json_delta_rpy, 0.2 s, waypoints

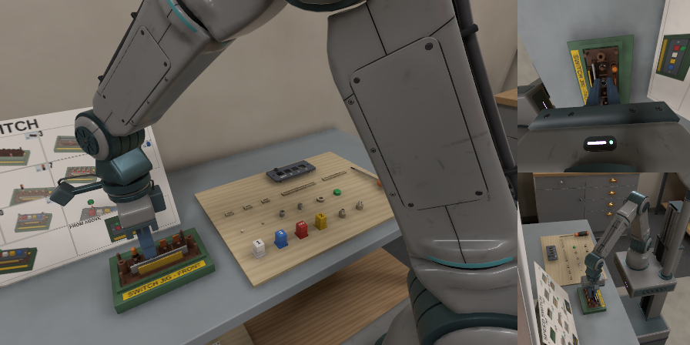R 438 288 913, 0 0 -100, 100 -1 0, 11. Camera 14 280 1270, 77 -41 -49, -49 -87 -4

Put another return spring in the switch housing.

{"arm": {"position": {"x": 0.7, "y": -0.3, "z": 0.6}, "rotation": {"roll": -0.4, "pitch": -0.4, "yaw": -0.1}, "grip": 0.15}}
